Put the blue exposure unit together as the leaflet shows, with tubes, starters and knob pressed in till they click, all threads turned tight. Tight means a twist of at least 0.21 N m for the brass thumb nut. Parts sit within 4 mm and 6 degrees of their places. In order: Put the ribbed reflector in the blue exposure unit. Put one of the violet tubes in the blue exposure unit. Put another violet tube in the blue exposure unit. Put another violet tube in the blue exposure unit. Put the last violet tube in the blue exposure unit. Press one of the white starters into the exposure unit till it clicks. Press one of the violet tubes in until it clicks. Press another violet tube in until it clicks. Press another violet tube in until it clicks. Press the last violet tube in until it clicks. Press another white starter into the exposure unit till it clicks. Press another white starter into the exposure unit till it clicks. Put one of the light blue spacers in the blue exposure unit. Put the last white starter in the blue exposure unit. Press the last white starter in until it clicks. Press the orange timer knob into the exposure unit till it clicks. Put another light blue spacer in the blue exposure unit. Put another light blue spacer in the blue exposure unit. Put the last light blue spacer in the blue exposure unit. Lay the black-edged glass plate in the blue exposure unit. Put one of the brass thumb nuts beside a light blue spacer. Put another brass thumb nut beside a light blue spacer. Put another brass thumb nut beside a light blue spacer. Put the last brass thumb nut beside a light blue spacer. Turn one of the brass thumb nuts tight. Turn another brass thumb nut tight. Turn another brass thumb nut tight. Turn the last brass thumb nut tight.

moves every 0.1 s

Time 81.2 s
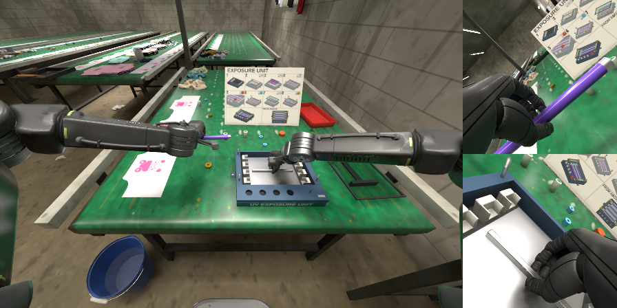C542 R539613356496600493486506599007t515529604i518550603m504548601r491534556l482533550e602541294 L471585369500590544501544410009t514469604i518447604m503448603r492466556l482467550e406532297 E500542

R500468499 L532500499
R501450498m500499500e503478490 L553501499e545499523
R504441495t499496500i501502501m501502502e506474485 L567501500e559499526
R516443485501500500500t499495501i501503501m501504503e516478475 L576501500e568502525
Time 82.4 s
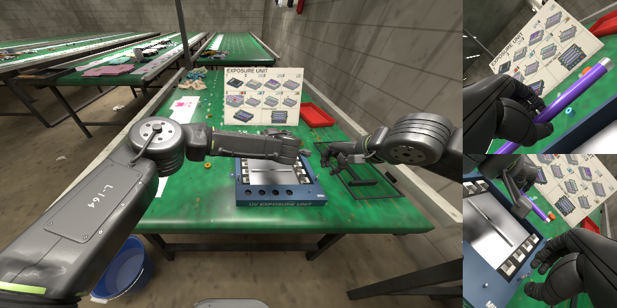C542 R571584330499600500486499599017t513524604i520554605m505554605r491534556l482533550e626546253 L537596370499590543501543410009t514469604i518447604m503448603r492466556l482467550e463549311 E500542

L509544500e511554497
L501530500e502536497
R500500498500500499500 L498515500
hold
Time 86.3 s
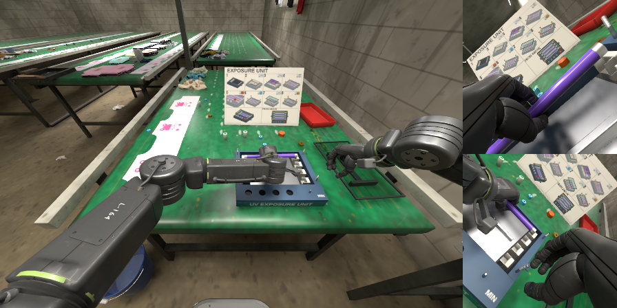C542 R573584328500600500486500599017t513524604i520554605m505555605r491534556l482533550e627549249 L538612370508590543493544410000t514458600i518451603m503454600r492466556l482467550e459572310 E500542

Lt501496498i500504499
L499498499t500499500i500499500m500501500
Lt500501500m500499500
Lt500502500i499498500m500498500
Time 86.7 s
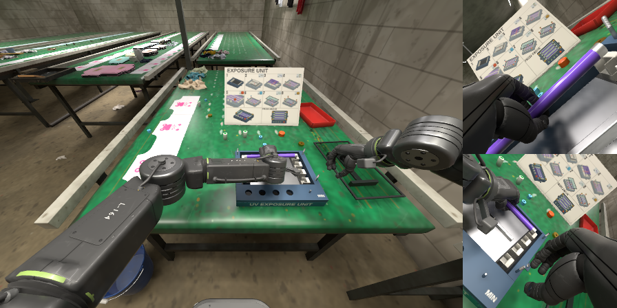C542 R573584328500600500486500599017t513524604i520554605m505555605r491534556l482533550e627549249 L538612370508590543493544410000t514459601i518450603m503454600r492466556l482467550e459572310 E500542

Lt500502500i500498500m500497500
Lt500506501i500496501m500495501
L499491499t499515503i501492501m500489503
L499478499t499516503i501493501m501489504
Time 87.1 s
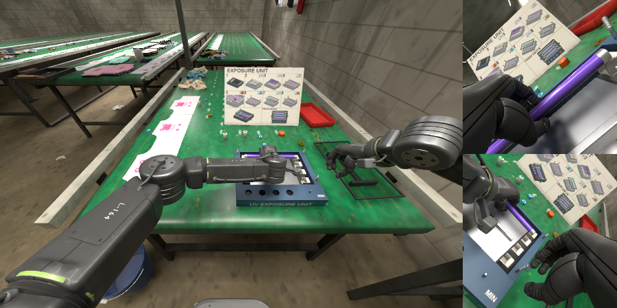C542 R573584328500600500486500599017t513524604i520554605m505555605r491534556l482533550e627549249 L538612370508590543493544410002t514463601i518447604m503450601r492466556l482467550e459572310 E500542

L499461499t499514503i501495501m502490504
L499447499t500508502i501498501e498473505
L499444500497500501500t500505501m501499501e501464505
L499450500491500502500e506460504
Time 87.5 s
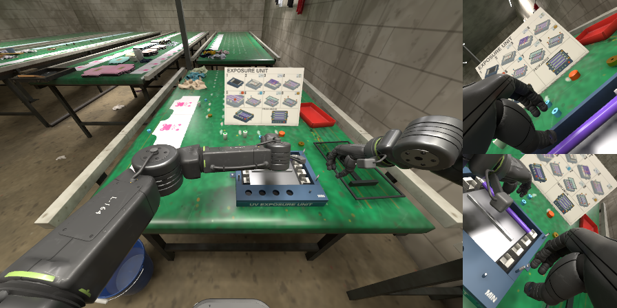C542 R573584328500600500486500599017t513524604i520554605m505555605r491534556l482533550e627549249 L537597370508590543493543410027t513479605i519440605m505439605r492466556l482467550e458564312 E500542

Re501504501 L500462501482500503500e511457500
L500476502474499505500t500501500e519457496
L500485503471499506500e525461492
L500491502473499505500e530472491
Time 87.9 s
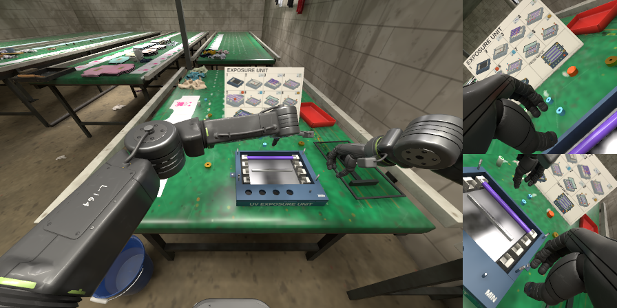C542 R573583328500600500486500599017t513524604i520554605m505555605r491534556l482533550e627549250 L537587370503598518492518402028t512481605i519440605m505440605r492466556l482467550e463549311 E500542

L500494500480500503500e524483492
L500496499488500501500
hold
hold
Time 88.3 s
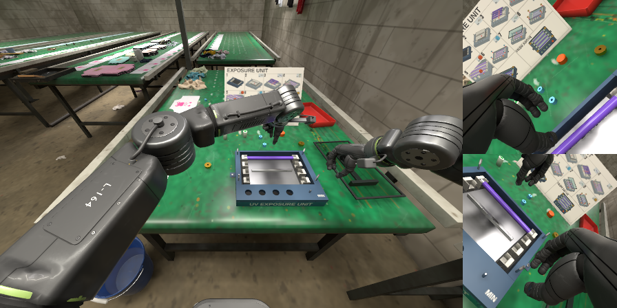C542 R573583328500600500486500599017t513524604i520554605m505555605r491534556l482533550e627550250 L538586370500600500492500400028t512481605i519440605m505440605r492466556l482467550e468545309 E500542

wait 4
L499500498
hold
hold
hold
R482500501t500495500i500505500m500505500e496486513 L489487501503499500500
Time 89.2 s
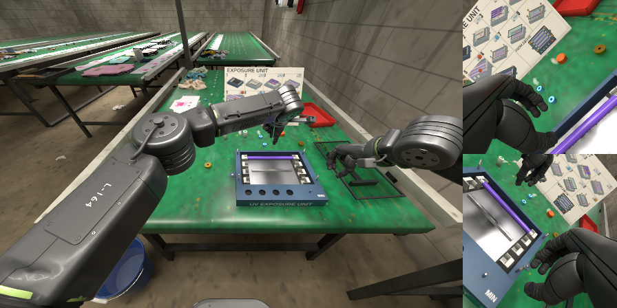C542 R573583328500600500486500599018t513524604i520554605m505555605r491534556l482533550e627550250 L538586370500600500492500400028t512481605i519440605m505440605r492466556l482467550e468545309 E500542

R465501504 L477473503506499500500e478478503
R453501506 L463457505509498499500e464467503
R452501505 L454447507510498499500e457459499
R465501503 L450441507511497499500e457451492
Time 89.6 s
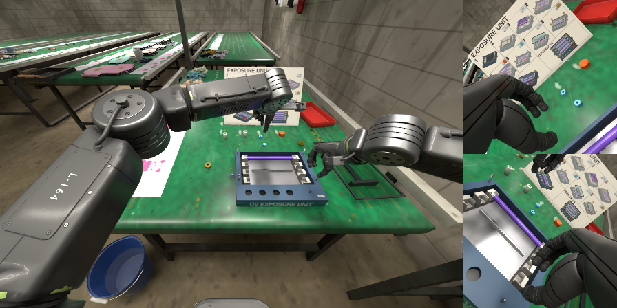C542 R559584330500600500486500599027t512520604i520559605m505560605r491534556l482533550e624540260 L526572372501599510494510401028t512481605i519440605m505440605r492466556l482467550e458536310 E500542

L449439507512497500500e458451487
L449438507512497500500e459459485
L449438507512497500500e460469485
L448439508512496500500e462472483
